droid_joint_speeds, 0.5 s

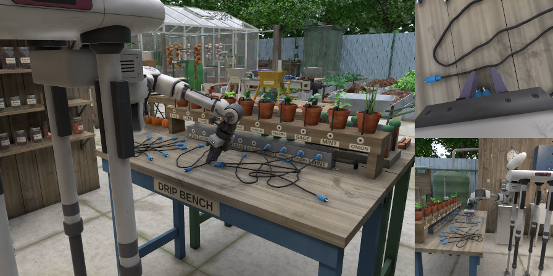R joints -47 102 106 120 -84 -97 -164, 648 33 20, -1 47 -88, 100 4 1, 31. Torso joints 612. Base. Camera -272 -782 438, 71 65 -26, 67 -74 -1

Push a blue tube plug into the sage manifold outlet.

[0.14, -0.03, 0.00, -0.04, -0.03, -0.02, -0.10, 0.71, 0.001, 0.000, 0.000, 0.000]
